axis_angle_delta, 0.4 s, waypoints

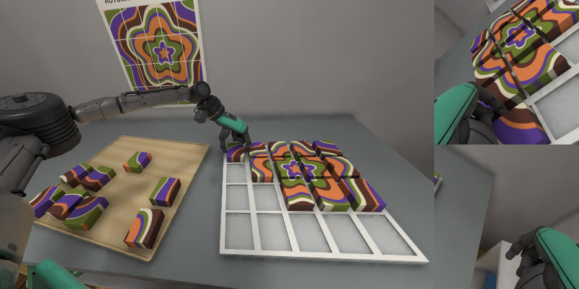R 450 -380 225, 0 1 -100, 100 0 0, 40, tips 15 9 124, 15 84 125, 6 44 74, -9 40 66, -21 39 60. L 581 175 40, -1 0 -100, -34 94 0, 37, tips 15 -10 124, 15 -79 125, 6 -45 62, -10 -43 56, -22 -42 51. Base. Head 24 26. Camera 173 37 383, 72 36 -59, 40 -91 -8

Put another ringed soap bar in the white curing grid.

right position: 0.0 0.0 0.0; gripper: 4.0; thumb: 0.0 0.0 0.0; index: 0.0 0.0 0.0; middle: 0.0 0.0 0.0; ring: 0.0 0.0 0.0; little: 0.0 0.0 0.0
left position: 0.0 0.0 0.6; gripper: 4.0; thumb: 0.0 0.0 0.0; index: 0.0 -0.2 0.0; middle: 0.0 0.1 0.1; ring: 0.0 0.1 0.0; little: 0.0 0.0 0.0
base: 0.0 0.0 0.0
